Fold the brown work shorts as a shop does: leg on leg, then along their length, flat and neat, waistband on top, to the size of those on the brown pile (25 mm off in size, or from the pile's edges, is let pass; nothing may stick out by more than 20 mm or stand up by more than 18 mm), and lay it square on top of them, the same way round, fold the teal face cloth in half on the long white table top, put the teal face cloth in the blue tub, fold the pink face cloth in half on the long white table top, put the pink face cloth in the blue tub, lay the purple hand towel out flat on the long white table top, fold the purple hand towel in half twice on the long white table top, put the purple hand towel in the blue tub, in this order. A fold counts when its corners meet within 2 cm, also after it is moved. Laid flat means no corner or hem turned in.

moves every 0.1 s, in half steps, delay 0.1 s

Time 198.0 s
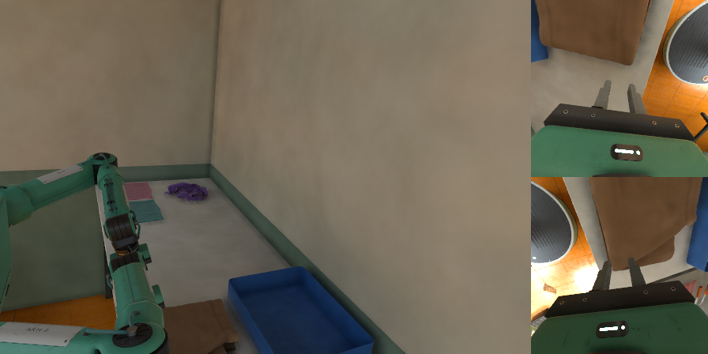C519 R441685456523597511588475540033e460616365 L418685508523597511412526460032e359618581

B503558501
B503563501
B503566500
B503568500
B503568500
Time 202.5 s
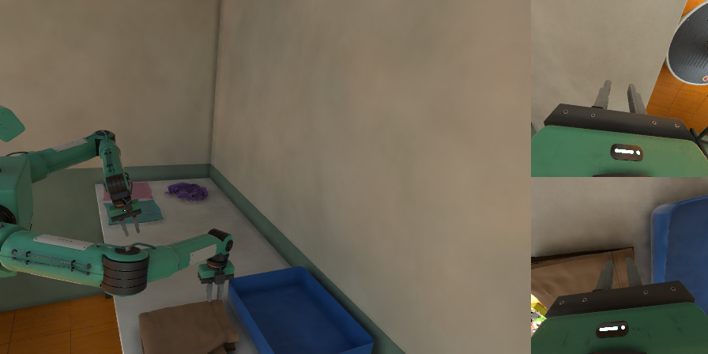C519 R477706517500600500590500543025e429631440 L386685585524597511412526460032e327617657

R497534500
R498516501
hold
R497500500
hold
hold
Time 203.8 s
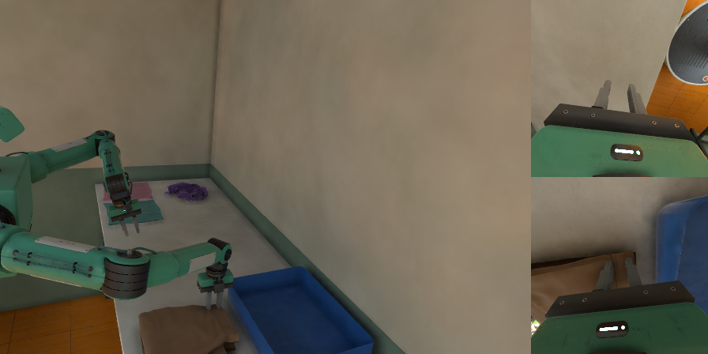C519 R477712517500600500590500543024e430634441 L386685585524597511412526460032e327618657

R497508500
hold
R499504498
R499504498
hold
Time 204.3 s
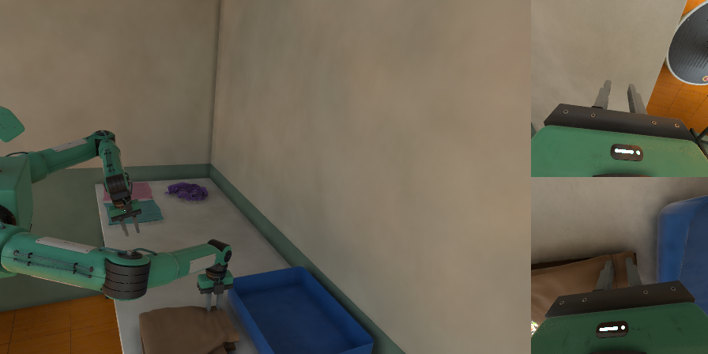C519 R477713517500600500590500543024e430634441 L386685585523597511412526460032e327618657

R500504500
R500506500
R497506500
R499506498
R499506498
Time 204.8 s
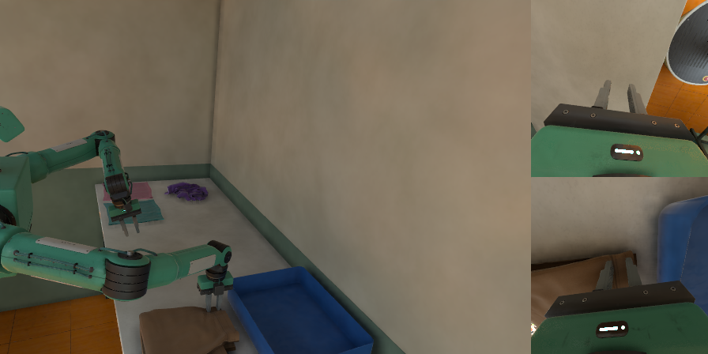C519 R477714518500600500590500543024e430635441 L386685585524597511412526460032e327618657

hold
hold
hold
R499486498
R499472498
R500456500
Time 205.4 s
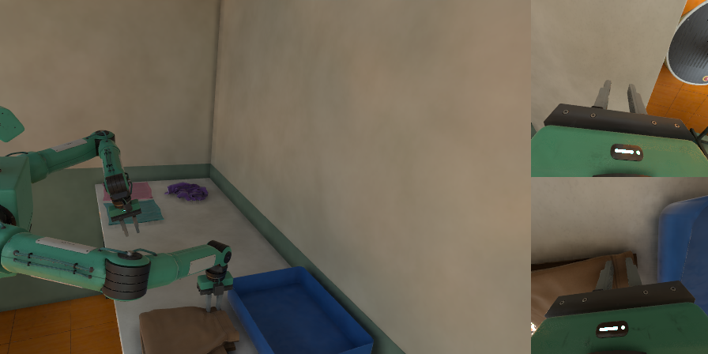C519 R477712517500600500590500543025e430634440 L386685585523597511412526460032e327618657

R500442500500498500516
R497438500
R496444501
R489454506
R481460515
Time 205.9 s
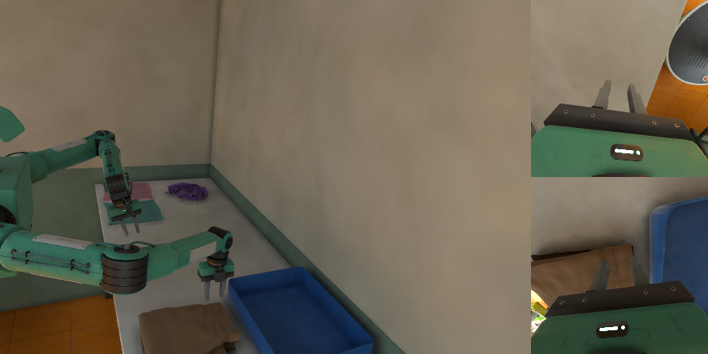C519 R477699518500600500590500544041e429627439 L386685585524597511412526460032e327618657

R470464524
R462466530
R452468539
R444472545
R436476551e502484529
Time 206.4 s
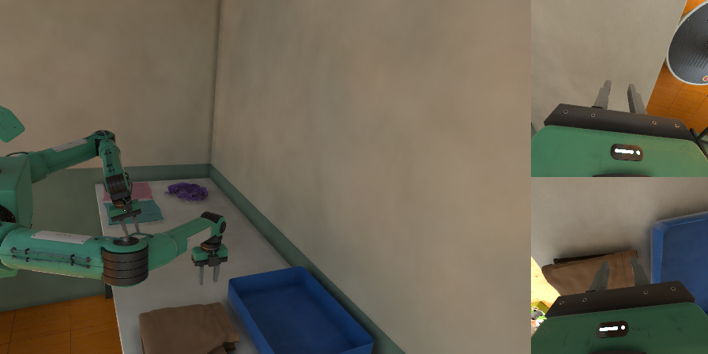C519 R467690526500600500590500543041e429623442 L386685585523597511412526460032e327618657

R431480555e503482536
R428486557
R431490555
R444492545
R459494532
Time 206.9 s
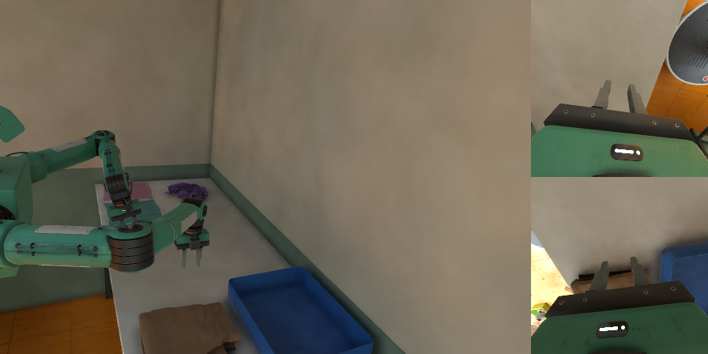C519 R449686541500600500590500544041e430620451 L386685585524597511412526460032e327618657

R477498516
hold
hold
hold
hold
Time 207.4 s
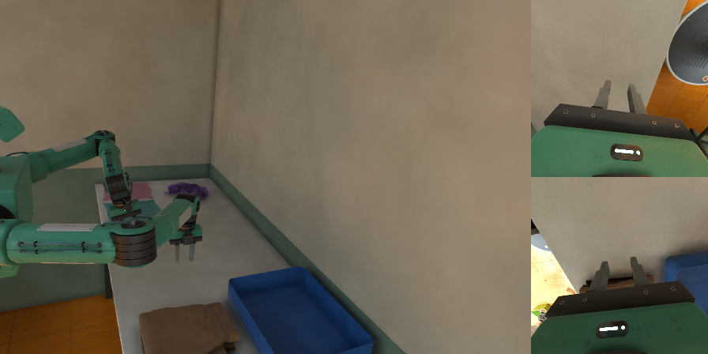C519 R445686544500600500590500544041e430620453 L386685585523597511412526460032e327618657

R498498484500500500530
R497500467
R497504448
R497508436
R498514430
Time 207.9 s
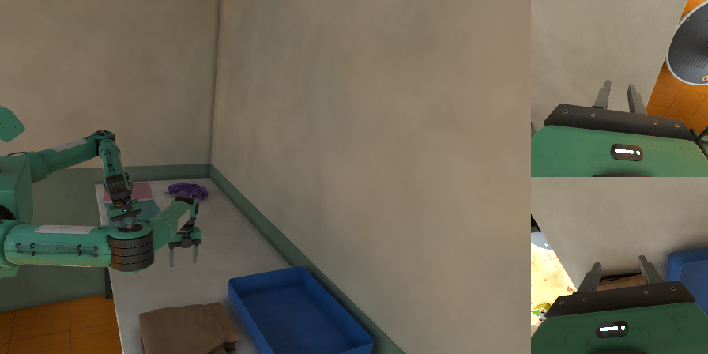C519 R445687536500600500590500543071e429621443 L386685585524597511412526460032e327618657

R498518427
R499522429500502500500e487508439
R500526433e486512444
R501530438e485512446
R501534438
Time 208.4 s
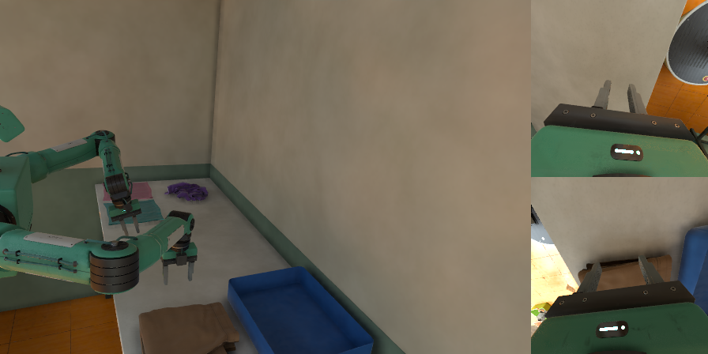C519 R446693517500600500590500543071e425623426 L386685585524597511412526460032e327618657

R503538439
R503546443500500500500
R503552459
R502552480
R499544493500500500500
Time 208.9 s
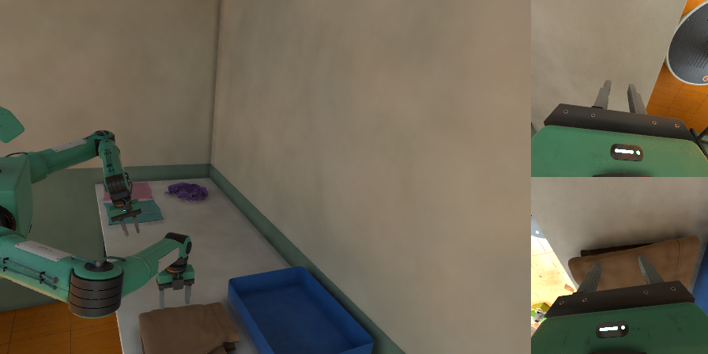C519 R447706503500600500590500543071e422629416 L386685585524597511412526460032e327618657

R497532500
R497516500
hold
hold
hold
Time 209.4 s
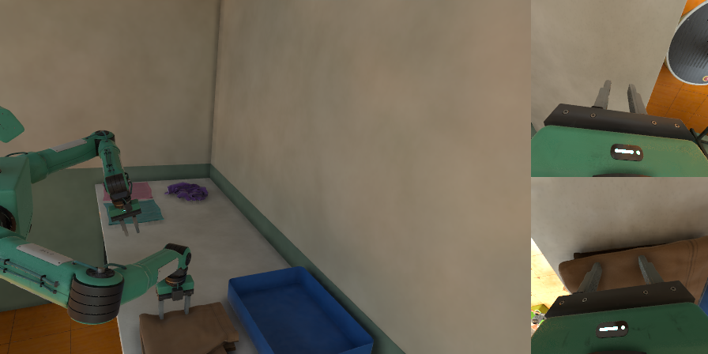C519 R447711503500600500590500543070e422631417 L386685585524597511412526460032e327618657

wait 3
R498504501
R498506501
hold
R497504500
hold
R497506500
hold
hold
